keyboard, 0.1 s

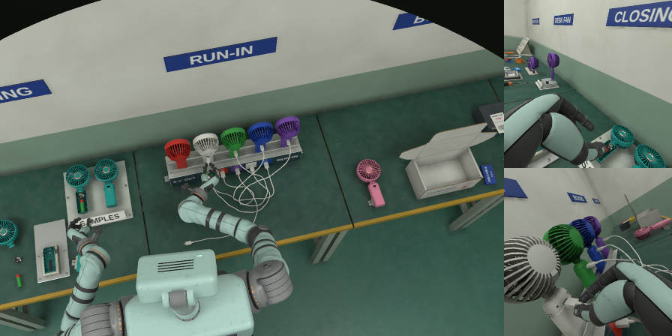R -128 1736 780, -18 21 96, 98 0 19, 0, tips 12 31 104, 14 47 105, 6 36 62. L -532 1617 521, 7 58 81, 100 -1 -8, 11, tips 13 -23 104, 13 -56 106, 5 -36 62. Base. Camera 1894, 2 91 41, 100 -2 0

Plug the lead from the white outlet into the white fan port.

R> d1 r1
